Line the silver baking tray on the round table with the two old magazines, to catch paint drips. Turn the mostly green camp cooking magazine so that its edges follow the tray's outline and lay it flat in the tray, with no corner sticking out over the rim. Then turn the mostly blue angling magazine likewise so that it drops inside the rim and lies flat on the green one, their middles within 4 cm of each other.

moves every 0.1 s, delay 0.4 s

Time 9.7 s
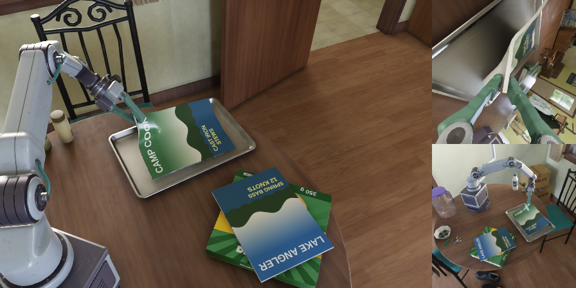C548 R442690445570569479566427480006

R499508501
R500504501
hold
hold
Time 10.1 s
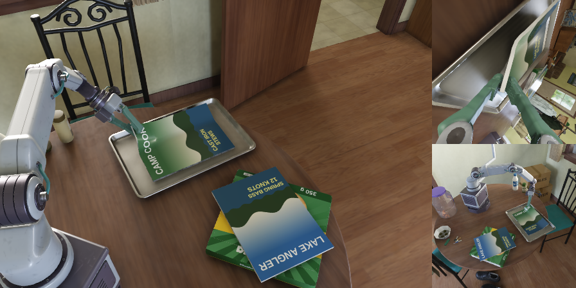C548 R438701446570569478566427480006

R501504500500500502510
R501507500500500502514
R501508501
R499509501501500500504
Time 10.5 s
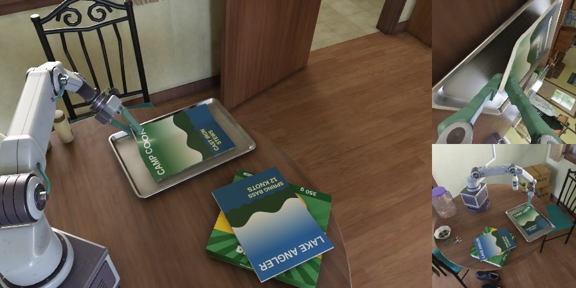C548 R438702446570568479565427480006

R495507501
R491503502
R487497504
R484491506500500501506
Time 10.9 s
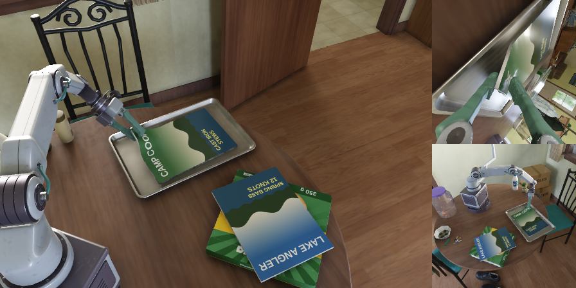C548 R438705446569569478566428480023

R484483505
R487477504500500501506
R490474503
R494476502500500501500
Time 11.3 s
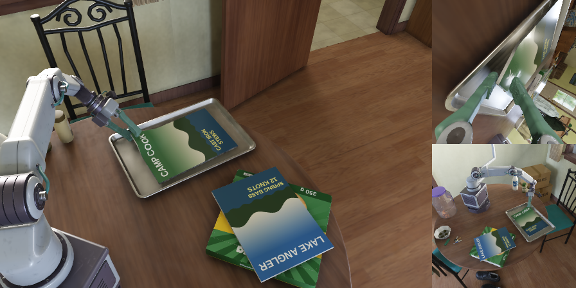C548 R434706448569569479566428479028

R497486501
R499495500
hold
hold
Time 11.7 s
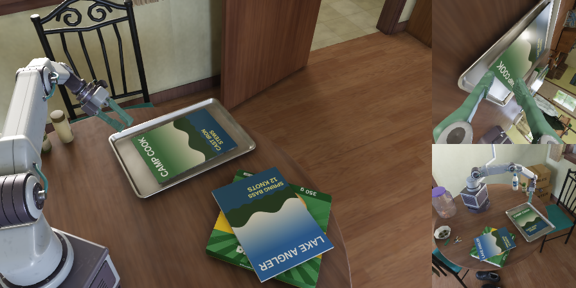C548 R428696449568570479567429480036

R512499492500504499500
R524497484500509498503
R533496478499512498500
R538496474498514498505
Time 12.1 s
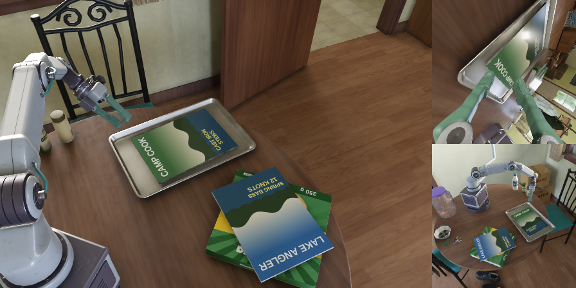C548 R428693449567571479568429479036

R541495472498515497500
R542495471498516497500
R544496470498517497500
R544497470498517496500
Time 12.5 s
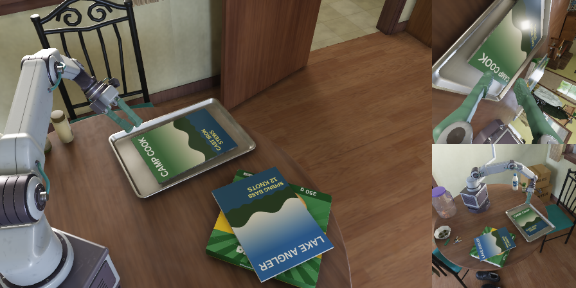C548 R437692443566569471564428472039

R543498470497516496500
R543501471497516497503
R543502471496516497500
R542503471496516497500
